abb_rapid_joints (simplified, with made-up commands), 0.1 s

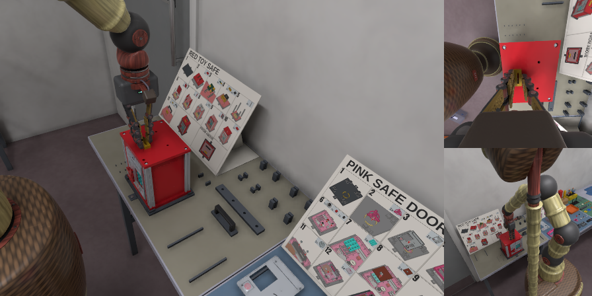R joints -9 -13 41 109 0 43 -81, 435 63 1007, 0 0 -100, 100 0 0, 17. Torso joints 233. Base. Camera 207 -564 1514, 48 60 -63, 81 -58 7
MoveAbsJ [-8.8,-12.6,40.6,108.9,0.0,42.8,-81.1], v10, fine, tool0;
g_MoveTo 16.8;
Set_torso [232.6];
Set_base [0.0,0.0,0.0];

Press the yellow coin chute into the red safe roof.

MoveAbsJ [-8.8,-13.5,42.1,107.9,-0.1,43.3,-81.0], v60, fine, tool0;
g_MoveTo 32.0;
Set_base [0.0,-0.2,0.0];
